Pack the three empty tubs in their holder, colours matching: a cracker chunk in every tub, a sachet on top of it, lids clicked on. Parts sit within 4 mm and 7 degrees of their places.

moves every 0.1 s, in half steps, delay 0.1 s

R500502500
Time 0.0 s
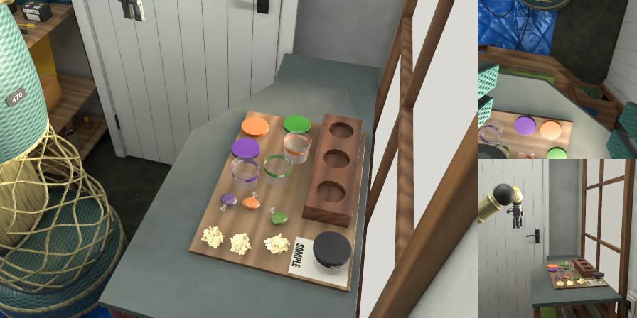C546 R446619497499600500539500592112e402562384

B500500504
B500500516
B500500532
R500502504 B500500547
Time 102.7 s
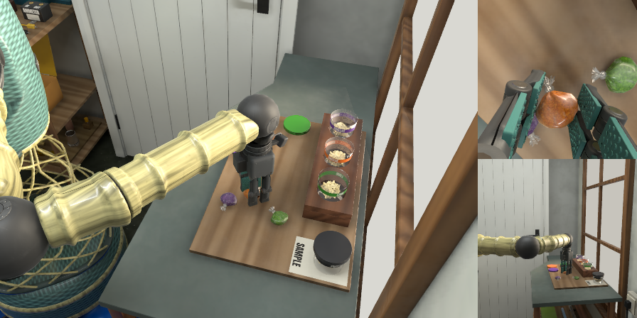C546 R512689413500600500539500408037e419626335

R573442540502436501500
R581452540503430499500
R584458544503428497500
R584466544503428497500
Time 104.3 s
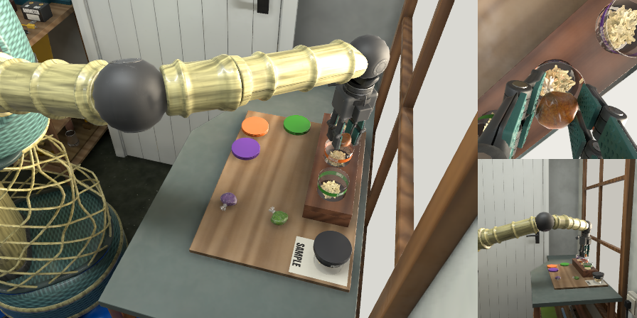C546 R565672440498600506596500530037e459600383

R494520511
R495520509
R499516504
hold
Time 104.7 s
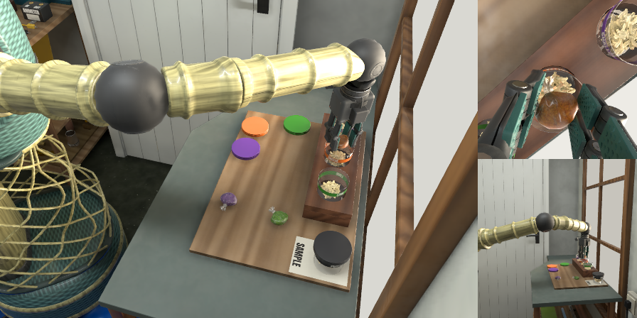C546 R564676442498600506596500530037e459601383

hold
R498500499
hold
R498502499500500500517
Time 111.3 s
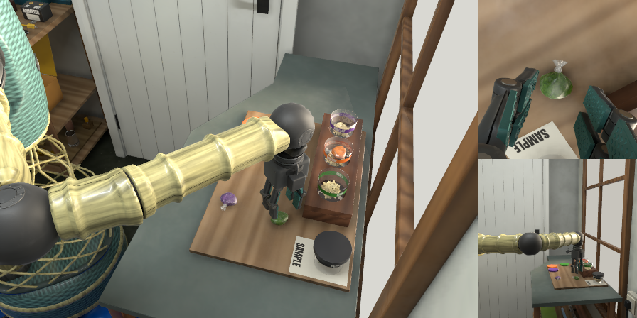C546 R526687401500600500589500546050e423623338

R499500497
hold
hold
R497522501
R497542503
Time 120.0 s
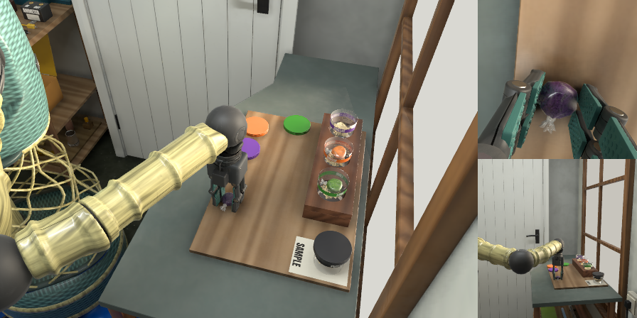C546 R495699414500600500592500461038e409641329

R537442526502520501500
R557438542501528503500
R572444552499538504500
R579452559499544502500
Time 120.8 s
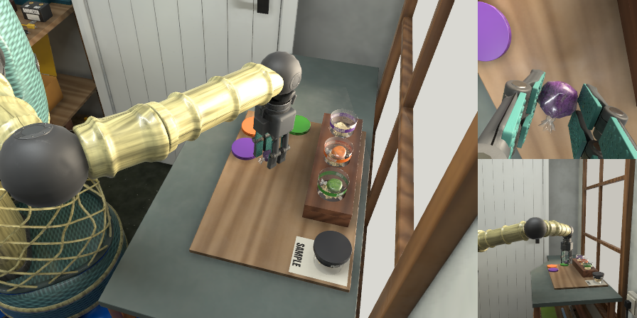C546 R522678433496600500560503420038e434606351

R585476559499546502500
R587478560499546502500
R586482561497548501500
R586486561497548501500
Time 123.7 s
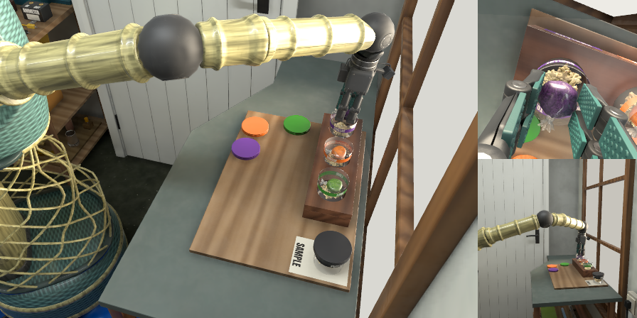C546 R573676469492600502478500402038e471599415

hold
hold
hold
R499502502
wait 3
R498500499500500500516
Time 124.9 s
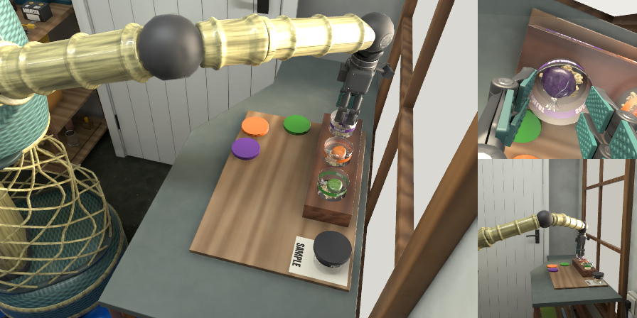C546 R573676469492600502478500402054e471599415

hold
hold
hold
R499496487507504494496
R494494475513510488500
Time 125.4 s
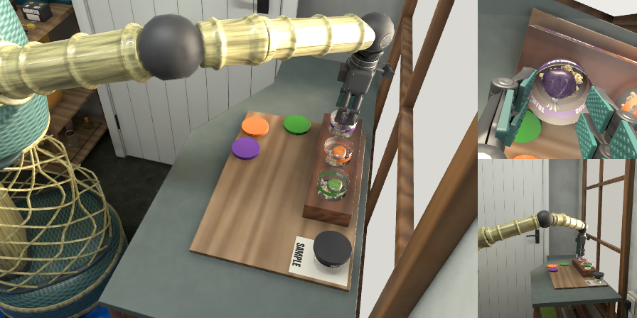C546 R573676469492600502478500402054e471599415

R493492468514514484500
R493498472514512484500
R495520483510506491500
R497538497
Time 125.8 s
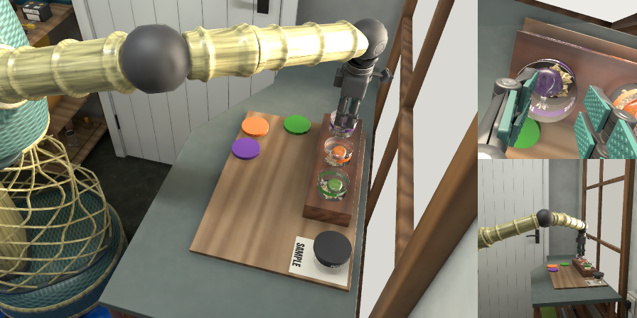C546 R572675464503599511471512405050e466596401

R499540502
R501530498
R498516495
R496506494
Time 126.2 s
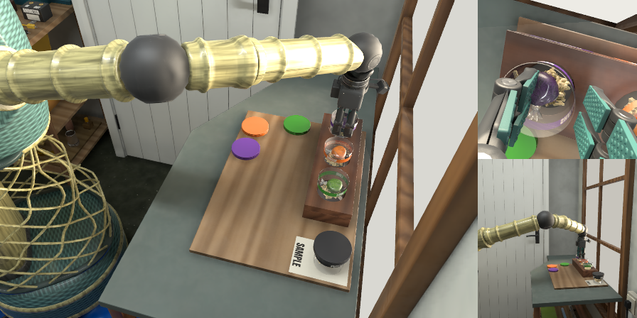C546 R572682463504599513470513405050e466599399

R496504494
R498502495
R496502494
R496500494
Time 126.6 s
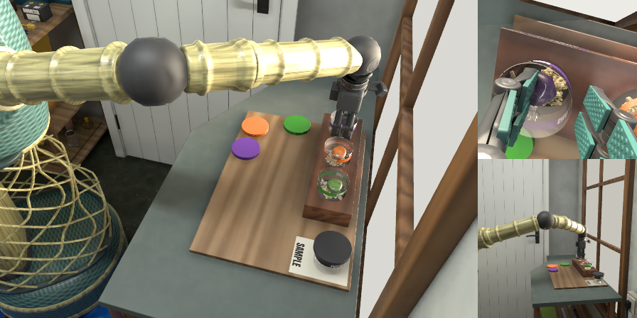C546 R571683462504599513470514406050e466599398

R499492497
R499480502
R500466504
R500460506498500499500
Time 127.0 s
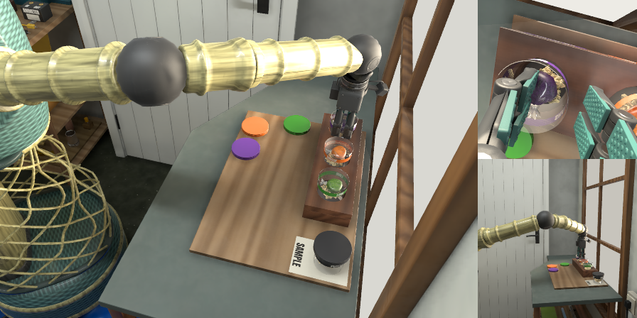C546 R571681462504599513470514406050e465598397

R506476524486500503500
R513496541474500507500
R511504538478500507500
hold
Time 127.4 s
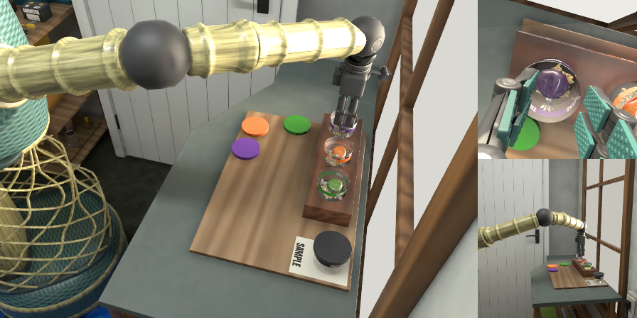C546 R572675466501600504470504405050e468595407

hold
hold
hold
hold
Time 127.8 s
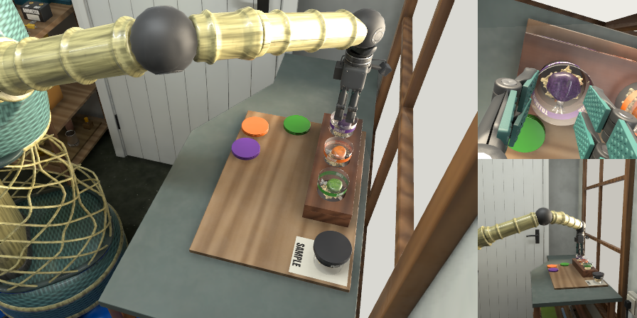C546 R573675469500600499470499405050e468595410

R499502497
R500502500
R500504504
hold
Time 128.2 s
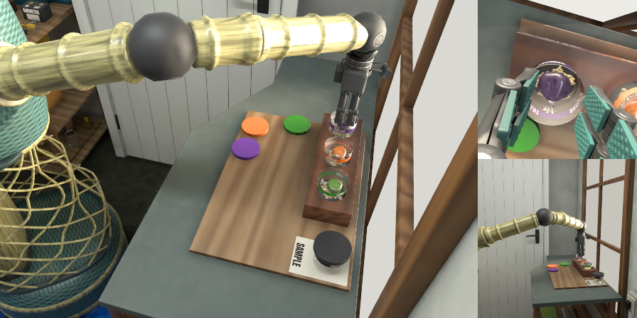C546 R573675467500600500470500405050e468595411

hold
hold
R491484501500496500540
R478468513500488500540
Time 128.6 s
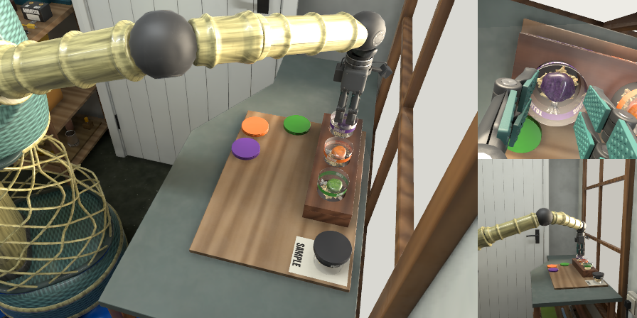C546 R573675467500600500470500405050e469595411

R450470533500478500540
R424488545500470500525
R414514549500464500500
R415536552500462500500
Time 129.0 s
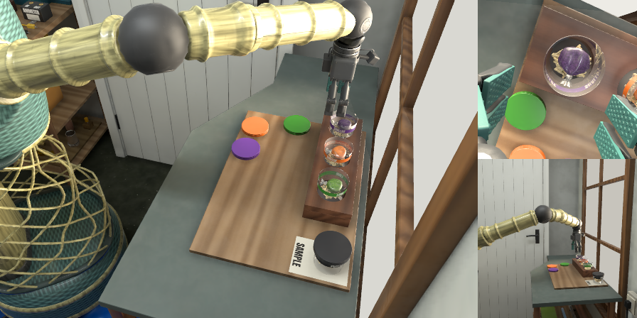C546 R563670474500600500485500401093e465589406

R423560546499464502500
R439574537501466503500
R462572522501472503500
R482558508502480501500
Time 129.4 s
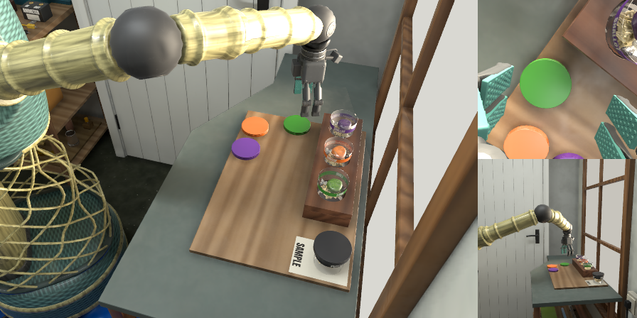C546 R547681483501600499512499401093e464590402

R495532502500490500500
R498512499500496500500
hold
hold
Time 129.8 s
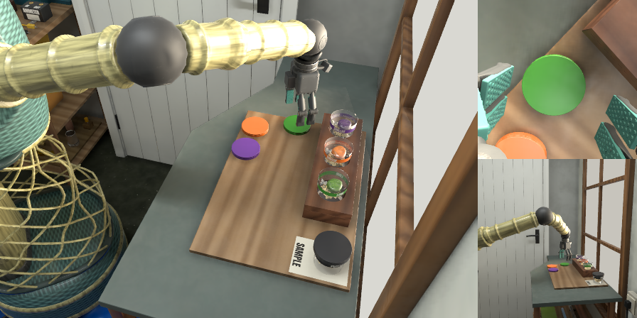C546 R545689485500600499522499402093e465593403

hold
hold
R499500502
R500500506
hold
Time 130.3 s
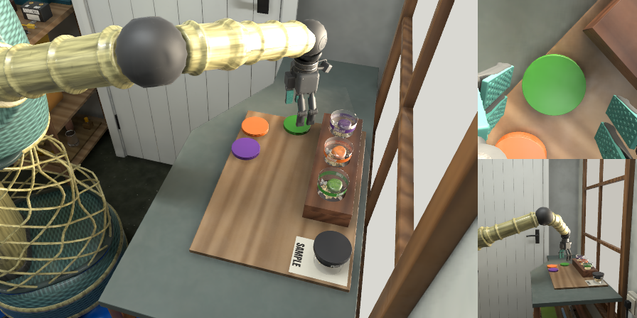C546 R545689485500600500522500402093e465593402

hold
R500502500
hold
hold
R498514499
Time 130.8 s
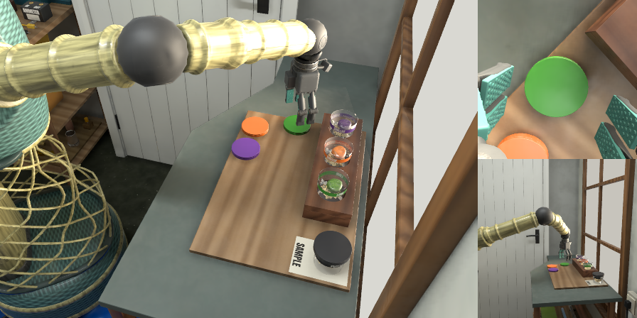C546 R545689485500600500522500402093e465593403

R498532499
R500546500
R500546500
R497536501
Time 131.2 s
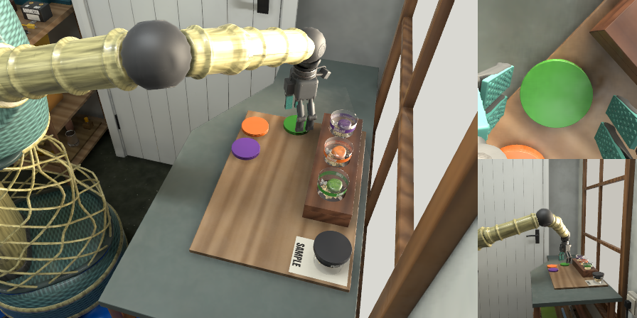C546 R545696485500600499522499402093e467595404

R497524501
R500514500
hold
hold
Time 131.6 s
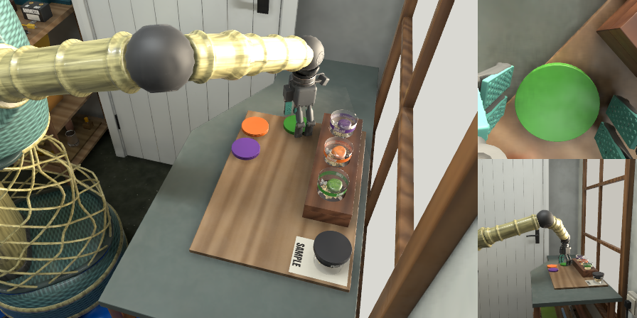C546 R545701486500600500522500402093e468598405

hold
R498500499500500500479
hold
hold
hold
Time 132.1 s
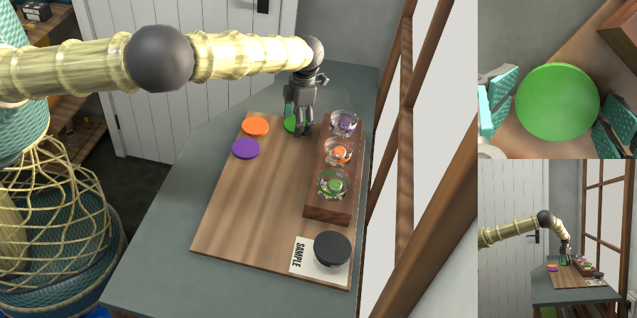C546 R544701486500600500522500402078e468598405

hold
hold
R500480500
R499454497
R499426485500498500500
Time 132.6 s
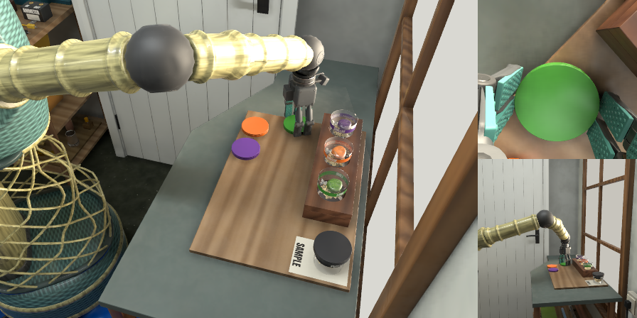C546 R545699486500600500522500402078e467597405

R501414468501494498500
R506420443503488499500
R508436420503484499500
R510452403503480499500
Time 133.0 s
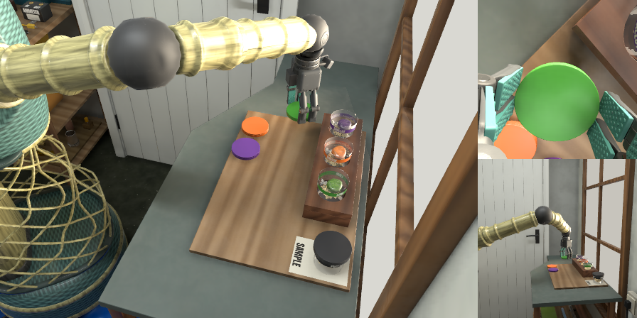C546 R545682479501600501526500404078e462591397

R511462400501478496500
R512470398501478496500
R511478395501478496500
R511482393501480496500
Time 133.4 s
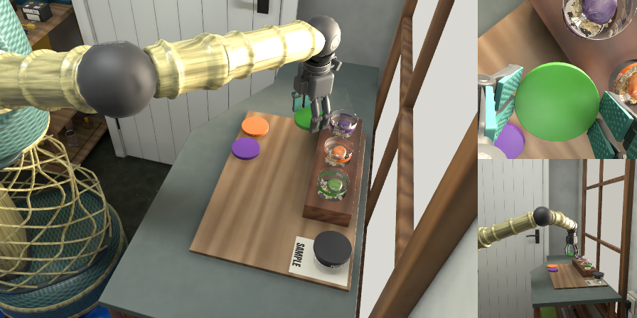C546 R548673458503600503541501409078e454593381

R511486393500480496500
R511490395500478496500
R511494393500478496500
R511498393501480496500
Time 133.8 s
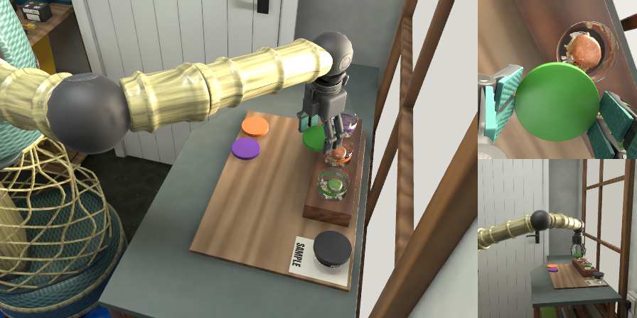C546 R550669435506600505556501417078e446598367

R511504400501482496500
R511512419499488497500
R505514444499492497500
R501510473
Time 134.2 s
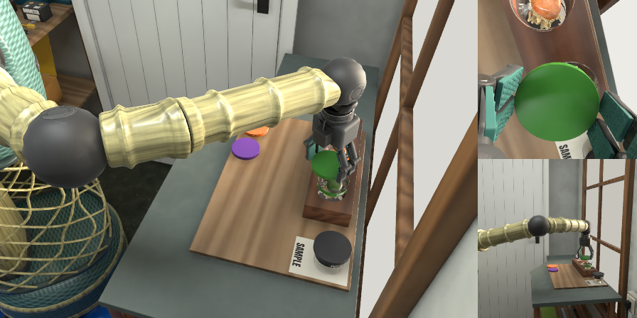C546 R553670413507599507566501425078e440604357

hold
hold
hold
hold
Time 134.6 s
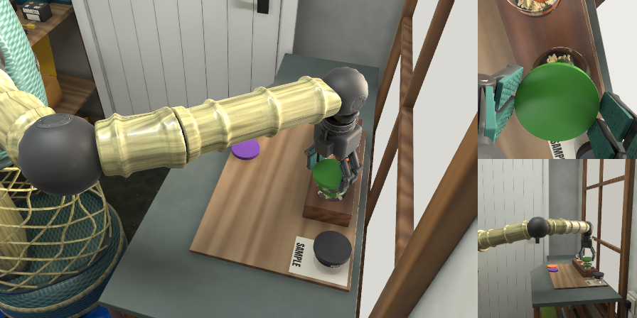C546 R553671410508599507567500426078e439605355

R506516507
R512530513
R514532514
R507524509
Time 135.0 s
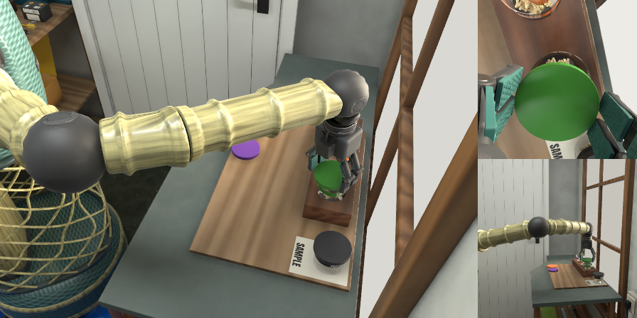C546 R555674411508599507567500426078e441605357

R502512505
R501508503
R503506503
R503504503
